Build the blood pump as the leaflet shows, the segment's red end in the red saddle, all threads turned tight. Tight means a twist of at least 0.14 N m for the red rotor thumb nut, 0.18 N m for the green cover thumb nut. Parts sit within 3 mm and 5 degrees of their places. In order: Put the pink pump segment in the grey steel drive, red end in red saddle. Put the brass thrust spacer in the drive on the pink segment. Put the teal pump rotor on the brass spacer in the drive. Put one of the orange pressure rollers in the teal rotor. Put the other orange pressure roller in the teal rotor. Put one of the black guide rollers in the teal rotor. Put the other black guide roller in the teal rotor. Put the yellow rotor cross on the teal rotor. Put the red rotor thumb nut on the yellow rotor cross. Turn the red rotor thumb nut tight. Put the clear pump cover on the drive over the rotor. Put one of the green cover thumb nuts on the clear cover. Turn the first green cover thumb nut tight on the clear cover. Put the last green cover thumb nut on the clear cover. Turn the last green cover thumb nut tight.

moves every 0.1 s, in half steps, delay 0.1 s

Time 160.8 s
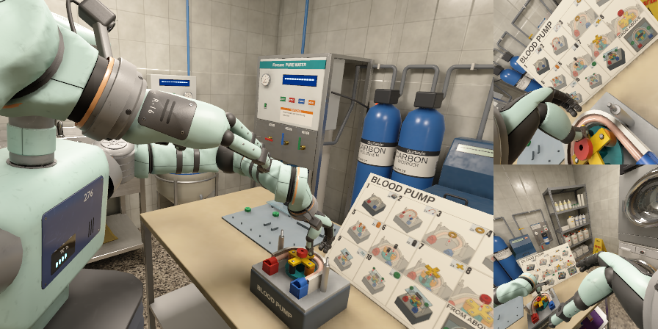C517 R494522328522556580596504471081t513490603i518589604m503590605e437532239 L545597398499600500418500443026t512477604i520438605m506439605e491556451

L456496516t501505500
L471496536t499505500
L490498544
L518498542t494499500
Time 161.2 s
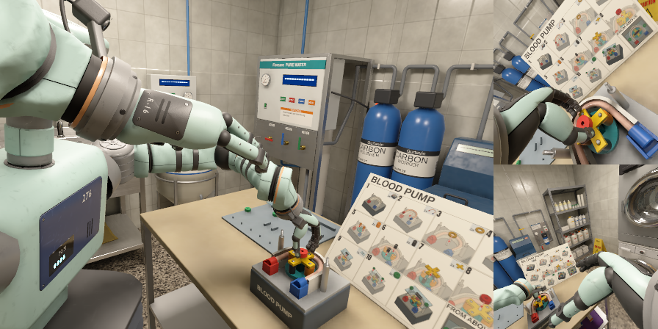C517 R493521328522556580596503471081t513490603i518589604m503590605e438532239 L539596403500600500418500443037t516488604i520438605m506439605e488555458

L538498529t495495500
L542500496t498492500
L534498465t502492500
L506498453t506495500
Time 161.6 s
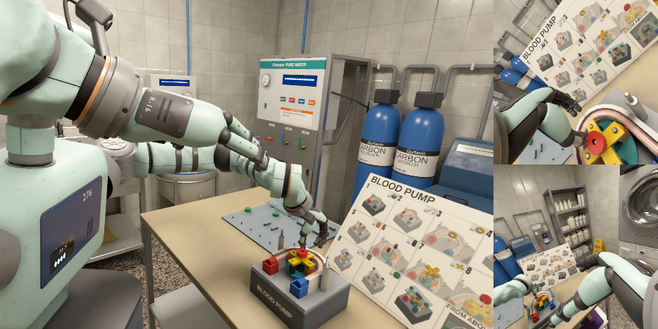C517 R494521329522556580596504471081t513490603i518589604m503590605e438532239 L547597404499600500418499443030t506481604i520438605m506439605e490557454

L474498455t507499501
L457498482t506504501
L455498514t502506501
L471496536t500505500
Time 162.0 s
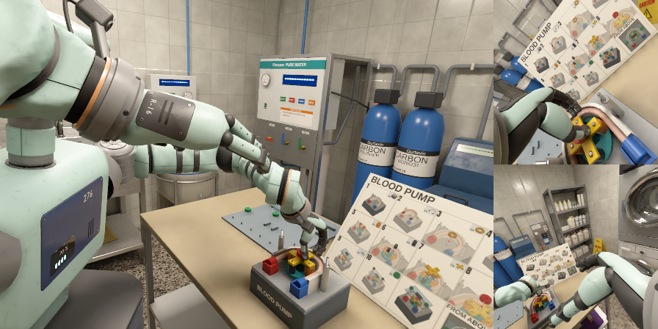C517 R494521328522556580596504471081t513490603i518589604m503590605e437532239 L541597399500600500418500443029t518480604i520438605m506439605e490555454

L490498544t496504500e486512532
L516498542t494500500
L538498529t494495500
L544498498t497491499
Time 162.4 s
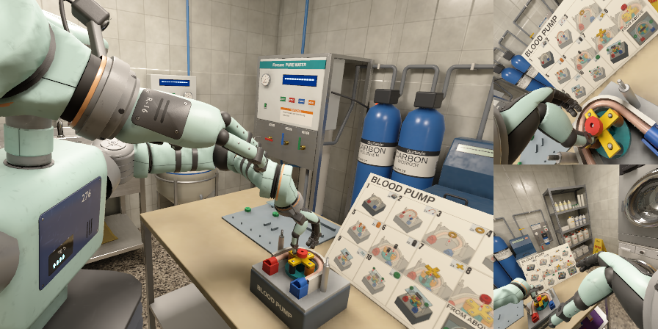C517 R493521328522556580596503471081t513490603i518589604m503590605e438532239 L543597406500600500418500443040t509490605i520438605m506439605e488557459

L536500467t502490499
L506498451t506493500
L476498453t507499501
L457498482t505504501
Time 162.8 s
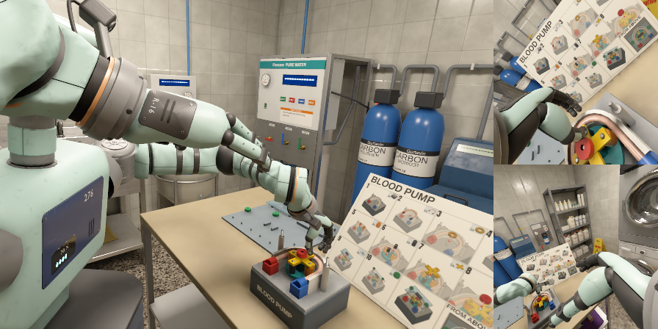C517 R494522328522556580596504471081t513490603i518589604m503590605e438532239 L545597398499600500418500443024t512475603i520438605m506439605e491557451

L455496510t503506501
L472496518t500505501
Lt496505501
L499498506t495503500
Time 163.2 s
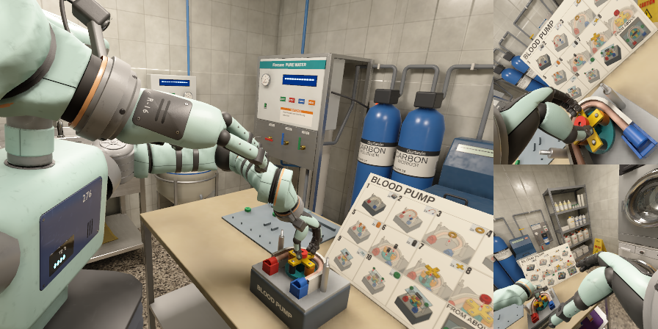C517 R493521328522556580596503471081t513490603i518589604m503590605e438532239 L539597400500600500418500443032t517483605i520438605m506439605e489555455

Lt495501500
Lt496499499
hold
L504496497t498498499
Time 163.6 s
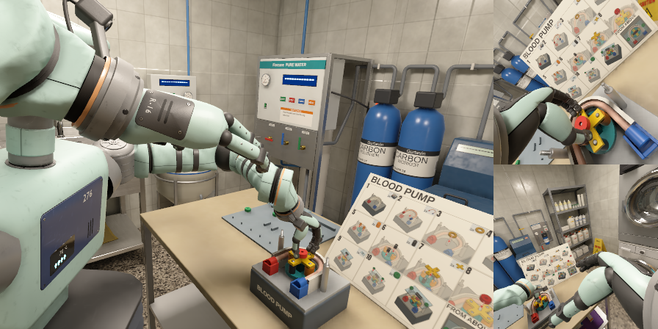C517 R494521328522556580596504471081t513490603i518589604m503590605e438532239 L539597400500600500418500443034t512485604i520438605m506439605e489555455

L513496488t499498500
L506496503t500497500
L483498539t502496500
L463498543t501494500
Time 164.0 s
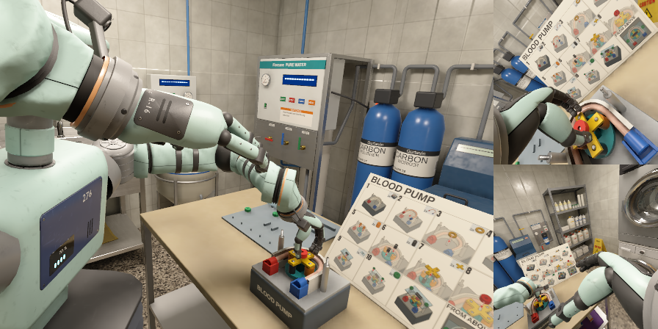C517 R494521328522556580596504471081t513490603i518589604m503590605e438532239 L539597401500600500418500443037t512488605i520438605m506439605e489555457

L455498510t500492499
L474498469t500497500e511498476
L510496442t501500500e525508442
L534498453t500502500
